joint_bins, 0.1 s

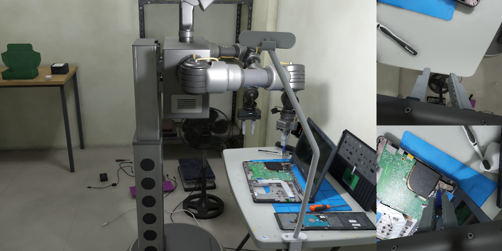R joints 88 -9 -110 71 -71 5 38, 510 43 128, -1 1 -100, 73 68 0, 11. L joints 86 31 -113 128 -72 -18 97, 372 215 115, 0 0 -100, -100 -4 0, 33. Torso joints 726. Base. Camera 0 -1473 803, 4 93 -36, 100 -4 1

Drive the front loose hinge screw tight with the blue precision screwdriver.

128 128 128 129 129 127 171 1 128 128 128 128 128 128 128 77 128 128 128 128
